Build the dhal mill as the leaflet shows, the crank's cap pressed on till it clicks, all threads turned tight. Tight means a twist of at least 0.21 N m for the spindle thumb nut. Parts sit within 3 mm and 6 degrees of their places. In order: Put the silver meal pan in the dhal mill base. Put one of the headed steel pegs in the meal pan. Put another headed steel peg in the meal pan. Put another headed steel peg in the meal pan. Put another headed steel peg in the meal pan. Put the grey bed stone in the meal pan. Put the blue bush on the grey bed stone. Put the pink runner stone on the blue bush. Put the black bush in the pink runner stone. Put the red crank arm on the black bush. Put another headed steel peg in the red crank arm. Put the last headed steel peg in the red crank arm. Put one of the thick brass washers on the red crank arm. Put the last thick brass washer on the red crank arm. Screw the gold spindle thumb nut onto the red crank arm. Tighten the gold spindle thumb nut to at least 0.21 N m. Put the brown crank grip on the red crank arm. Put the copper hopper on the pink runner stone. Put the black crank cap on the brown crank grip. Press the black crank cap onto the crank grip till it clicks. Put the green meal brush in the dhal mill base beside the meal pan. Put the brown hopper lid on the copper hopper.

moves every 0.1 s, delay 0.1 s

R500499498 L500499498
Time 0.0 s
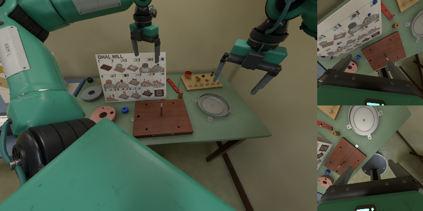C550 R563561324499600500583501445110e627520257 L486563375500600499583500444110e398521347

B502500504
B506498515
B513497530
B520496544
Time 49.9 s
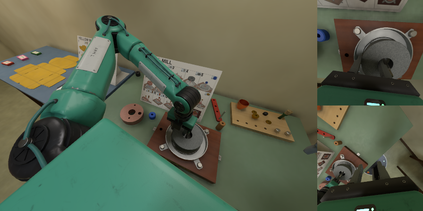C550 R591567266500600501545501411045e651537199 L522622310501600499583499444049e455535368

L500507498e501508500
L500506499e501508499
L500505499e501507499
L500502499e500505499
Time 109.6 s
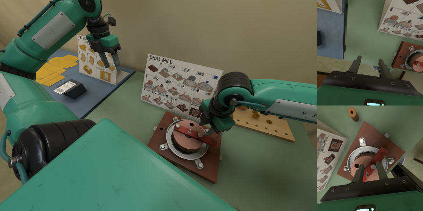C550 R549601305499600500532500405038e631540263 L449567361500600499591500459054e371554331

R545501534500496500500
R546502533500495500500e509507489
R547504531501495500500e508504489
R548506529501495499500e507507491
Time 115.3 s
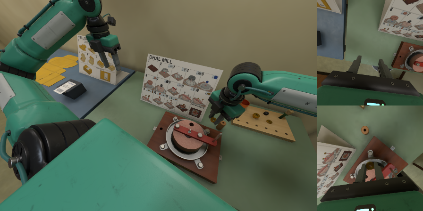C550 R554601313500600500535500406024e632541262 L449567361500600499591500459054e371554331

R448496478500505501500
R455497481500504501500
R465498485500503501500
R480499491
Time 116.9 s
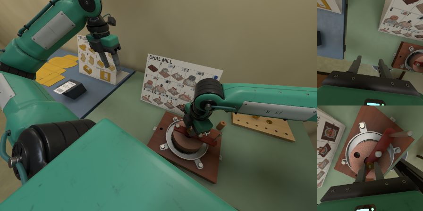C550 R533608304499600500529500404024e621543274 L449567361500600499591500459054e371554331

hold
hold
R501500498500500500513
hold
hold
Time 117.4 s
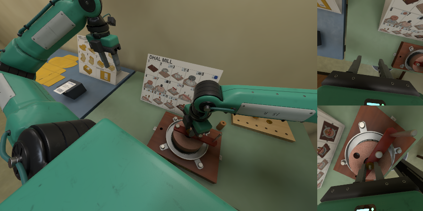C550 R533609304499600500529500404028e621543274 L449567361500600499591500459054e371554331

R500499499
R500497499
R501487499
R505478500
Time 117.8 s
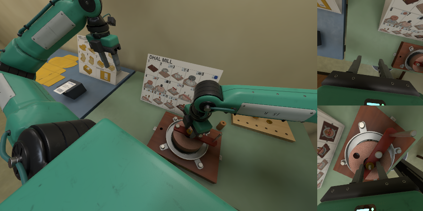C550 R533609304499600500529500404037e621543274 L449567361500600499591500459054e371554331

R521479503500498500500
R539486507500495500500
R551494509500494500500
R554500510500494500500
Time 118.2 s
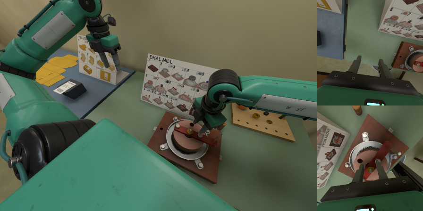C550 R544601307499600500533500406037e627540268 L449567361500600499591499459054e371554331

R554504510500493500500
R553505510500493500500e523507469
R553505510501494500500
R553505511501494499500
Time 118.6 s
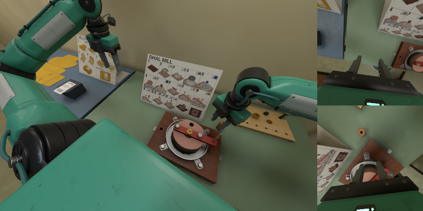C550 R569603312498600500543501410037e640545251 L449567361500600499591499459054e371554331

R553506510500494499500
R554506510500494499500
R554507510500494500500
R552508510500493500500
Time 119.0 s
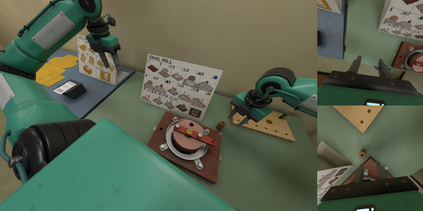C550 R591606317499600500550501414037e645548241 L449567361500600499591500459054e371554331

R552510510501493500500
R552510510501494499500
R552511509500494499500e504504490
R551512510500494499500
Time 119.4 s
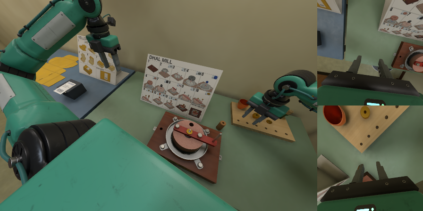C550 R610610322499600501557501418037e648551236 L449567361500600499591500459054e371554331

R552513510501494500500
R551514510501494500500
R551515510501494499500
R550515510500494499500
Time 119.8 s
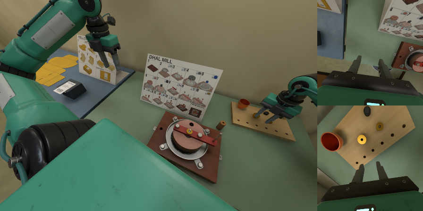C550 R634617327499600501565501424037e648555234 L449567361500600499591500459054e371554331

R550516510500494499500
R548516510501494500500
R540515509501495500500
R530512506501496499500
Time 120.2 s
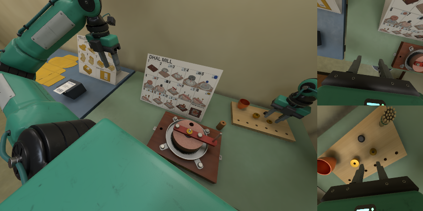C550 R652623331499600501571502429037e648558237 L449567361500600499591500459054e371554331

R516507503
hold
hold
R499499499500500500500
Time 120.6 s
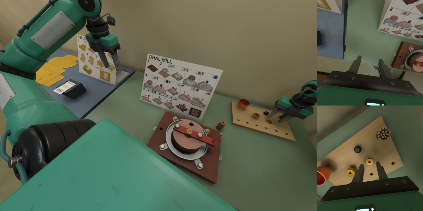C550 R658626332500600501573501431037e647560239 L449567361500600499591500459054e371554331

hold
R500500500
R500506500
R500513500
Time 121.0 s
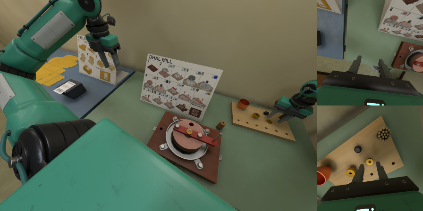C550 R658626333500600501573501431037e647560239 L449567361500600499591500459054e371554331

R500517499
R500515499
R499509499
hold
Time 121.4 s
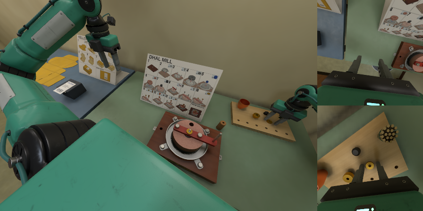C550 R658632333499600501573501431037e646563240 L449567361500600499591500459054e371554331

hold
hold
R500499499500500500463
hold
hold
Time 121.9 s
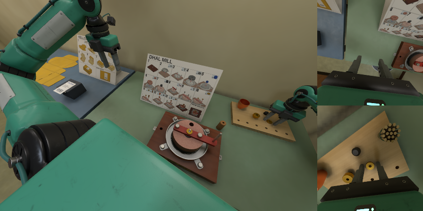C550 R658633333500600501573501431025e646563240 L449567361500600499591500459054e371554331

hold
R500497498
R497487497
R491476495
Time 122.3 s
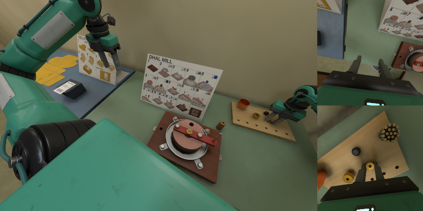C550 R657631332500600501573501431025e646563239 L449567361500600499591500459054e371554331

R476469490
R461470484e506482485 Le501498501
R454470482
R452470481
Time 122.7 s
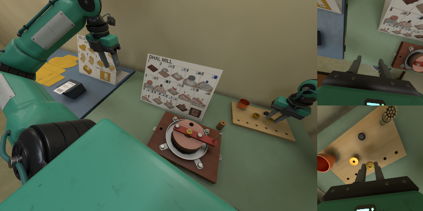C550 R646621328500600501573501431025e648558235 L449567361500600499591500459054e371554331

R452472481
R452472481
R452474480
R451474480
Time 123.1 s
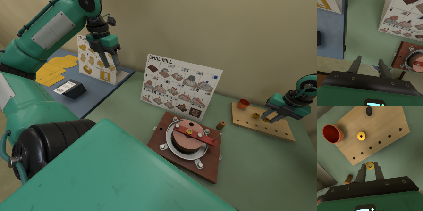C550 R626609321500600501573501431025e650552230 L449567361500600499591500459054e371554331

R450476480
R449476481e497484504
R448478480
R448479480
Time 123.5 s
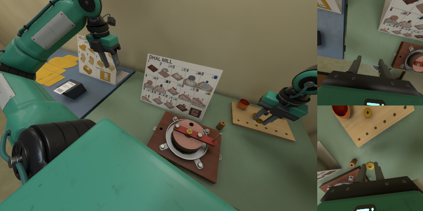C550 R606599313500600501573501431025e649546229 L449567361500600499591500459054e371554331

R448481480
R448482480
R448483480
R447485479e488484522
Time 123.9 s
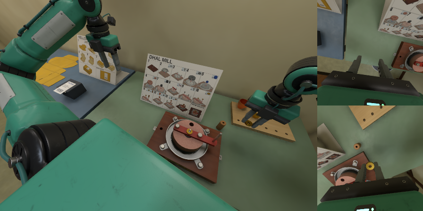C550 R582591304500600501573501431025e646540236 L449567361500600499591500459054e371554331

R446486479e486482524
R448487480e484483526
R455491482e484487525
R465494486
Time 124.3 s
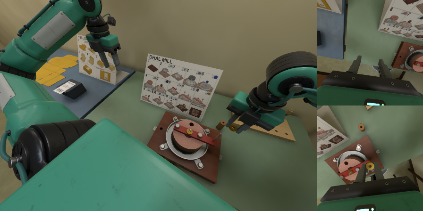C550 R563586297500600501573501431025e642534244 L449567361500600499591500459054e371554331

R480498491
hold
hold
R501499499
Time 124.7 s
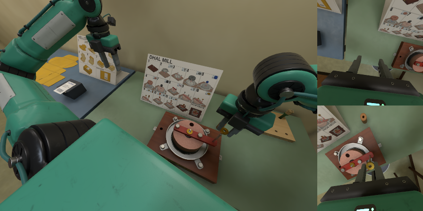C550 R556586294499600500573501431025e638531249 L449567361500600499591500459054e371554331

R500500499
R500505499
R500511499
R501514499
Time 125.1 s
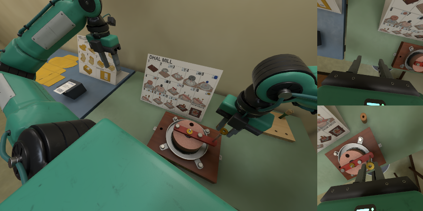C550 R556588294499600500573501431025e638533250 L449567361500600499591500459054e371554331

R501515499
R500517499
R500521499
R500523499
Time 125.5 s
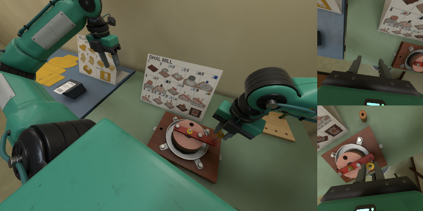C550 R556594294499600500573501431025e638536250 L449567361500600499591500459054e371554331

R500523499e501511503
R500523498
R500522498
R500518498
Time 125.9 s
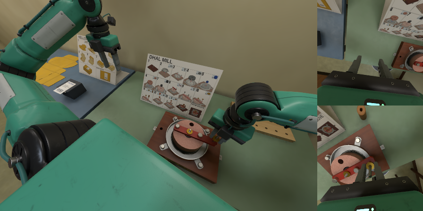C550 R556605294499600500573501431025e639542252 L449567361500600499591500459054e371554331

R500513498
R500506498
hold
hold
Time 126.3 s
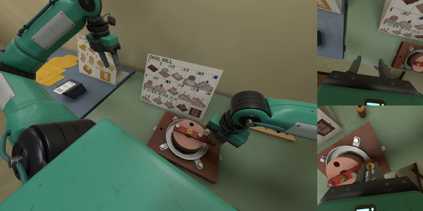C550 R556609294499600500573501431025e639544253 L449567361500600499591500459054e371554331

R500500499500500500519
hold
hold
hold
R500497498
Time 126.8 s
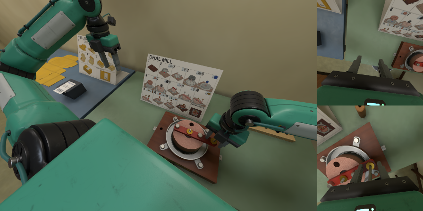C550 R556609294499600500573501431044e639544253 L449567361500600499591500459054e371554331

R500487499
R504477501
R519477509500499500500
R536484517500498500500
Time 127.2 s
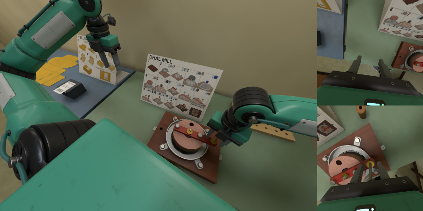C550 R556605294499600500573501431044e639542252 L449567361500600499591500459054e371554331

R547493523500497500500e514501475
R551498525500497500500
R550501526500497500500
R550504525500497500500
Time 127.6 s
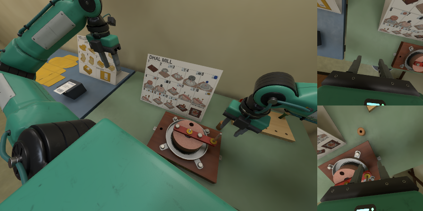C550 R576601305499600500575501434044e645543241 L449567361500600499591500459054e371554331

R550506525501497499500
R550507525501497499500
R550509525501497499500e502507497
R549511525500497500500e501505499
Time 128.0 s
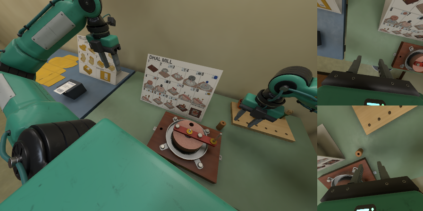C550 R594603315499600500578501437044e647546237 L449567361500600499591500459054e371554331

R549513526
R548515526501497499500
R547517525501497499500
R547518524501497499500
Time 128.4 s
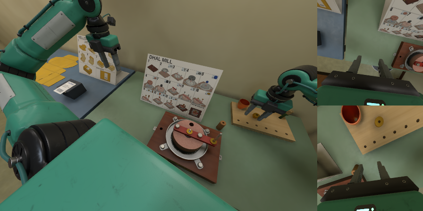C550 R614608326499600500580501441044e647549238 L449567361500600499591500459054e371554331

R546520524501497500500
R544521524
R537519521501498499500
R529514516501498499500
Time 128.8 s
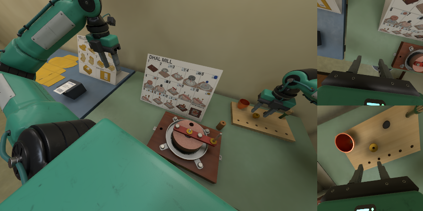C550 R636618337499600501583501444044e644556245 L449567361500600499591500459054e371554331

R516508509
hold
hold
hold
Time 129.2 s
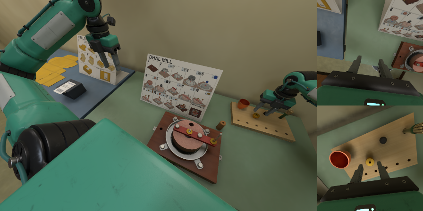C550 R641621341499600501584501445044e643557247 L449567361500600499591500459054e371554331

hold
hold
R500508499
R500518499
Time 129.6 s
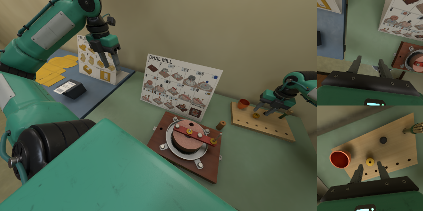C550 R641621341499600501584501445044e643557247 L449567361500600499591500459054e371554331

R500523498
R500520499
R500511499
hold
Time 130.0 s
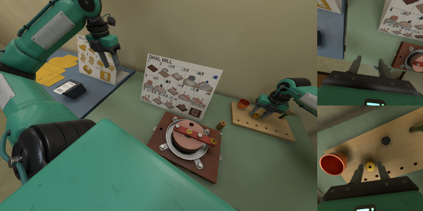C550 R641630341499600501584501445044e643562248 L449567361500600499591500459054e371554331

R500499498
hold
R500499499500500500460
R500499499500500500460
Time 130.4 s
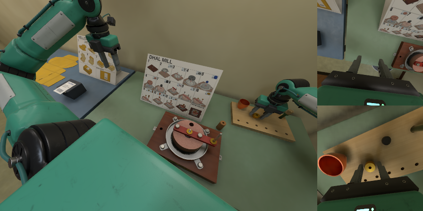C550 R641630341499600501584501445042e643562247 L449567361500600499591500459054e371554331

R500499499500500500469
hold
R500498498
R498489498
R493479497500499500500
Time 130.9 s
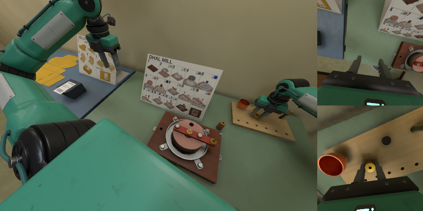C550 R641630341499600501584501445031e643562247 L449567361500600499591500459054e371554331

R479474492500493500500e502485496 Le500499501
R464475487500487500500e503485493
R456477484500485500500e503488494
R454478484500485501500e502490495
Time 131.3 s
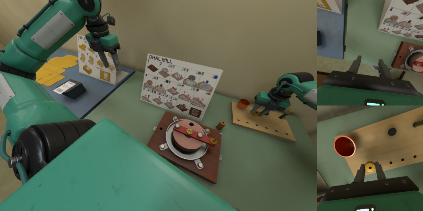C550 R628619337500600501591501458031e644555244 L449566361500600499591500459054e371553331

R453478484500485501500e501489497
R452480483500484500500e499490501
R451480483500484500500
R451481483500484501500
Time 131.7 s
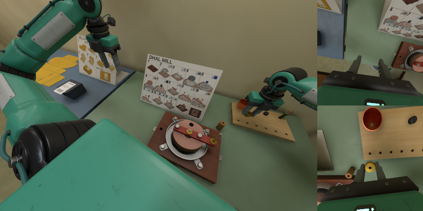C550 R611612331500600501597500476031e645552243 L449567361500600499591500459054e371554331

R452482483499485501500
R452484483499484500500
R451484483500484500500
R450485483500484501500
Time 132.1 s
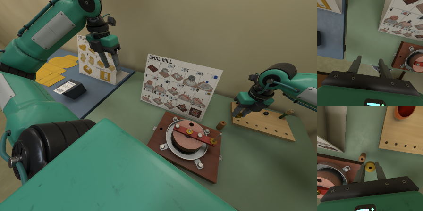C550 R591605324500600501600500499031e643548245 L449567361500600499591500459054e371554331

R450487482500484501500e489490517
R451489483500484500500
R450489482500484500500
R450491482500484501500
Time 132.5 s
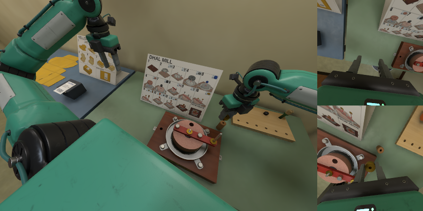C550 R570600317500600501598500522031e639544252 L449567361500600499591500459054e371554331

R449492482500484501500
R449493483500484500500
R450495483500483500500e475493529
R451496483500484501500e474495528
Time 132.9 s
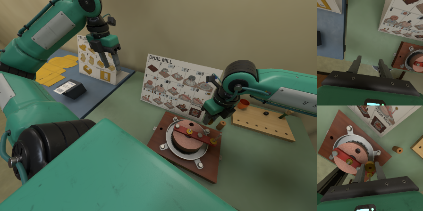C550 R549598310500600501590500544031e632542262 L449567361500600499591500459054e371554331

R458497484500486501500e476496524
R468498488500490500500
R483499493500494500500
R494499496
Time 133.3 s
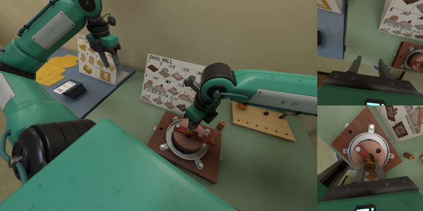C550 R533597305499600500581500559031e622539272 L449567361500600499591500459054e371553331

hold
hold
R501505499
R501510499
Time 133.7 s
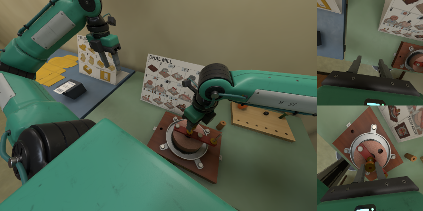C550 R533598305499600500580501560031e621540273 L449567361500600499591500459054e371553331

R501511498
R500509499
R500508499
R500508499
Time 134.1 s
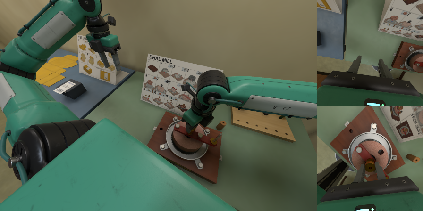C550 R533602305499600500580501560031e621543274 L449567361500600499591500459054e371553331

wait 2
R500499499
hold
R500499499501503501500
R500499499500521501500
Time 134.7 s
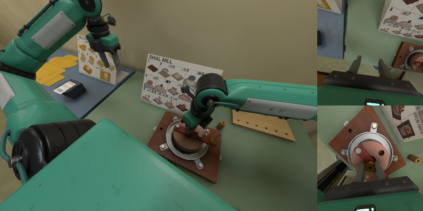C550 R533604305499600500580501560031e621544274 L449567361500600499591500459054e371553331

R500499499500542500500
R500499499500553500500e499490499
R500499499500554501500
R500499499500554500500
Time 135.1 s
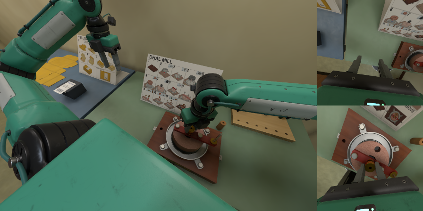C550 R533604305499600501600501506031e621540274 L449567361500600499591500459054e371553331

R500499499500554501500
R500499499500555501500e500490498
R500499499500554501500
R500499499500554501500
